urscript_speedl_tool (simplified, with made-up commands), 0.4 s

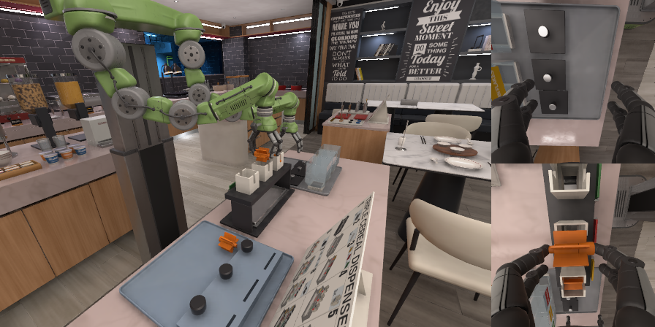R 65 310 841, -1 100 0, -85 -1 53, 60, tips 18 -41 146, 18 35 147, -18 51 146, -18 -51 147. L 224 410 1170, 0 100 0, -85 0 53, 118, tips 18 66 147, 18 -67 147, -18 -67 147, -18 67 147. Base. Camera 559, -1 39 92, 100 3 0

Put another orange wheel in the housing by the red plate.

right: speedl(in_tool([-0.001, 0.001, 0.021, -0.06, 0.00, 0.01]), a=5)
right: rq_move(164)
right: set_thumb([0.000, 0.000, 0.000])
right: set_index([0.000, 0.000, 0.000])
right: set_middle([0.000, 0.000, 0.000])
right: set_ring([0.000, 0.000, 0.000])
left: speedl(in_tool([0.000, 0.000, 0.000, 0.00, 0.00, 0.00]), a=5)
left: rq_move(17)
left: set_thumb([0.000, 0.000, 0.000])
left: set_index([0.000, 0.000, 0.000])
left: set_middle([0.000, 0.000, 0.000])
left: set_ring([0.000, 0.000, 0.000])
set_base([0.000, 0.000, 0.000])
